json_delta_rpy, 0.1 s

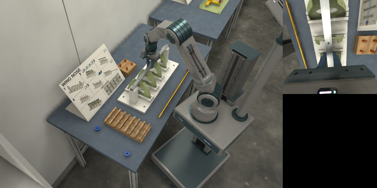R 58 -457 169, 1 1 -100, 32 -95 -1, 19. Base. Camera 829 341 1255, -41 -47 -78, -75 66 0

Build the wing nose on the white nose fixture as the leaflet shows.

{"arm": {"position": {"x": 0.0, "y": 0.1, "z": 0.0}, "rotation": {"roll": -0.3, "pitch": 0.0, "yaw": 0.0}, "grip": 0.00}}
